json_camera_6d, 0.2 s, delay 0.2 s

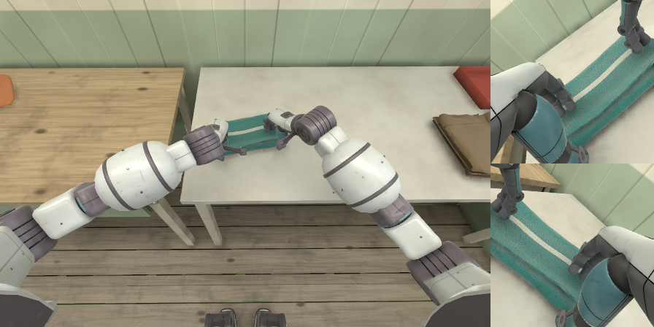R 110 -99 843, -6 42 91, -40 -84 36, 64, tips 21 16 153, 30 100 155, 6 101 154. L -84 -62 822, 0 41 91, 0 91 -41, 64, tips 21 -16 154, 30 -100 155, 6 -100 155. Base. Head 0 58. Camera 705, 0 -53 -85
{"right": {"position": [0.110, -0.099, 0.843], "rotation": [-0.917, 0.339, -0.211, -0.396, -0.844, 0.362], "gripper": 0.064, "thumb": [0.021, 0.016, 0.153], "index": [0.030, 0.100, 0.155], "middle": [0.006, 0.101, 0.154]}, "left": {"position": [-0.084, -0.062, 0.822], "rotation": [1.000, 0.001, 0.004, 0.001, 0.912, -0.410], "gripper": 0.064, "thumb": [0.021, -0.016, 0.154], "index": [0.030, -0.100, 0.155], "middle": [0.006, -0.100, 0.155]}, "base": [0.000, 0.000, 0.000], "head": [-0.001, 1.012]}

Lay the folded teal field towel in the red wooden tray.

{"right": {"position": [0.109, -0.095, 0.851], "rotation": [-0.917, 0.339, -0.211, -0.396, -0.844, 0.362], "gripper": 0.067, "thumb": [0.021, 0.014, 0.153], "index": [0.030, 0.102, 0.155], "middle": [0.006, 0.102, 0.154]}, "left": {"position": [-0.084, -0.057, 0.830], "rotation": [1.000, 0.001, 0.004, 0.001, 0.912, -0.410], "gripper": 0.064, "thumb": [0.021, -0.016, 0.154], "index": [0.030, -0.101, 0.155], "middle": [0.006, -0.100, 0.154]}, "base": [0.000, 0.000, 0.000], "head": [0.002, 1.012]}
